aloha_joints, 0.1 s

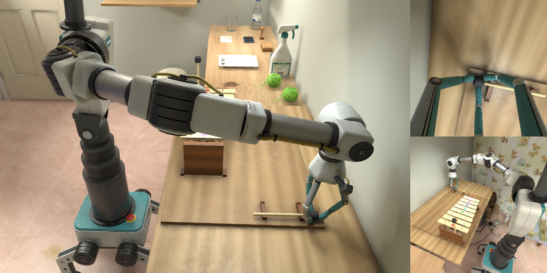R joints 108 42 -122 51 -68 76 22, 710 -376 30, 0 0 -100, -95 30 0, 23, tips 0 -17 200, 16 9 200, -15 9 200. Torso joints 252. Base. Camera 433 -977 699, -2 82 -57, 100 3 0
[1.886, 0.727, -2.130, 0.899, -1.187, 1.325, 0.387, 0.13, 0.000, -0.017, 0.200, 0.016, 0.009, 0.200, -0.015, 0.009, 0.200, 0.252, 0.000, 0.000, 0.000]

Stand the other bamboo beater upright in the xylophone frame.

[1.894, 0.730, -2.127, 0.901, -1.185, 1.335, 0.383, 0.04, 0.000, -0.010, 0.197, 0.006, 0.003, 0.196, -0.007, 0.004, 0.196, 0.252, 0.000, 0.000, 0.000]
